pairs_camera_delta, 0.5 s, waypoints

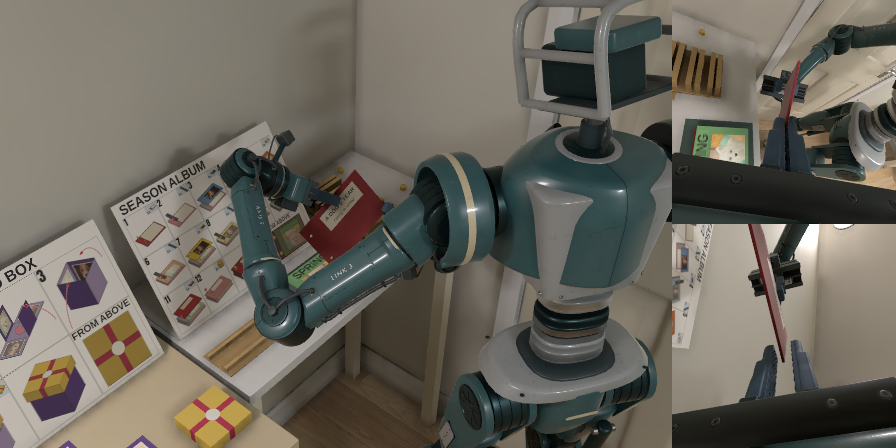R 100 -34 1606, -68 -50 -54, 50 22 -84, 18. L -7 -48 1538, 80 25 55, 50 22 -84, 2. Base. Camera 1155, 0 -79 -62

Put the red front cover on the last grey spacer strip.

R: position x=-4 y=-3 z=-3 rotation rx=+0.3 ry=+0.6 rz=-0.2 grip=-18 | L: position x=+0 y=+0 z=+0 rotation rx=+0.0 ry=-0.2 rz=+0.3 grip=-2 | base forward=+0 left=+0 turn_left=+0.0
